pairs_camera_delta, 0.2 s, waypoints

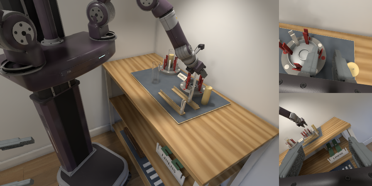R -287 173 421, 93 -13 35, 30 82 -49, 94. L 345 -107 909, 63 39 67, 45 52 -73, 32. Base. Camera 1408, 2 -82 -57

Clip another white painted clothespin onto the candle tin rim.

R: position x=-1 y=+0 z=+0 | L: position x=-30 y=+18 z=-35 rotation rx=-3.8 ry=-4.3 rz=+5.9 | base forward=+0 left=+0 turn_left=+0.0
